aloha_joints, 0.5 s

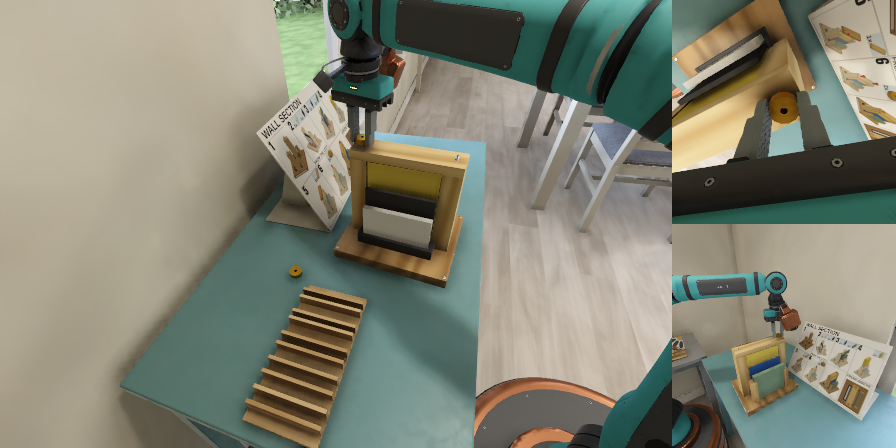R joints 27 4 85 0 91 77, 627 -285 262, 0 0 -100, 97 -24 0, 26. Camera 396 282 581, 36 -65 -67, -90 -42 -7
[0.467, 0.065, 1.482, 0.002, 1.591, 1.349, 0.24]

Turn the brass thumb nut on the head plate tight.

[0.466, 0.066, 1.480, 0.000, 1.592, 2.554, 0.16]
